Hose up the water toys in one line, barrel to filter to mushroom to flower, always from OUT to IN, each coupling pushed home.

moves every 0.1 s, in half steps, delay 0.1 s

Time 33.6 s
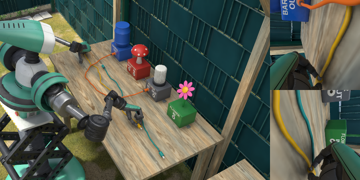C541 R525802530539572442583500556004t515533622i516561623m506543573r490540565l479539558e475740463 L424804700466572561413500451004t514467622i516440623m506457573r490460565l478461558e340739668

Rt500490502i498509502 L500502500t501507502i499492502l500500501
Rt500489502i498511502 L500502500t501505502
Rt500495501 Li499496501
Rt501504500i500499500 Lt501498500i499501500
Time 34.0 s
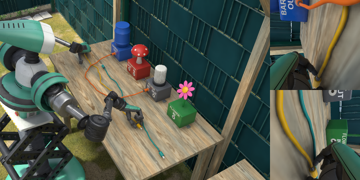C541 R524803529539572442583500556019t514523624i514570626m506544575r490540566l479539560e475740463 L424805700466572561413500451017t514475625i515431626m506457575r491460566l478461560e340739668

R502500500t501507500i501494500 L498502502t501493500i500506500
R502500498t501507500 L497500505t502492500i501507500
R502500498t501506500i501493500 Li501507500
Rt501505500i501493500 Lt501493499i501508499
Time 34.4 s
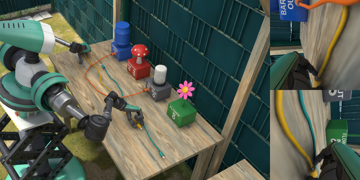C541 R525803529539572442583500556013t515528625i515568626m506543575r490540566l479539560e475740463 L424805700466572561413500451011t514471625i515434626m506457575r491460566l478461560e340739668

Rt500504500i501493500 Lt501494499i501508499
Rt500505500i501492500 Lt501496500i501505500
Rt500505500i501491499 Lt502489496i502513496m500500498r499500499l500500499
Rt500506498i501490497m500500499l500500499 Lt503477491i504523490m500500497r499500497l501500497
